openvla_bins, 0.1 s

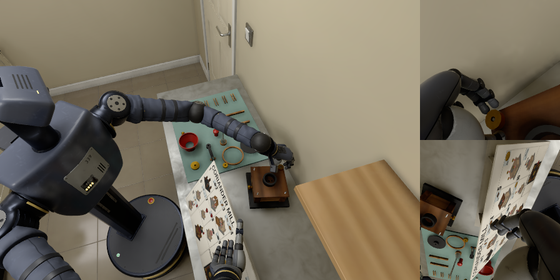R 71 250 609, 19 -65 73, -3 74 67, 96, tips 15 -12 123, 21 106 124, 4 106 125, -13 107 122, -28 104 102. L 304 115 1006, 7 58 81, -98 18 -4, 31, tips 15 -24 125, 24 -70 126, 6 -70 126, -10 -40 66, -21 -39 60. Base. Camera 1019, -7 -57 -82

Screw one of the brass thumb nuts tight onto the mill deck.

128 128 128 128 128 128 255 128 128 128 128 128 128 128 128 128 128 128 128 128 128 128 128 129 126 128 128 128 67 129 124 128 128 132 129 128 132 128 128 128 128 128 128 128 128 128 128
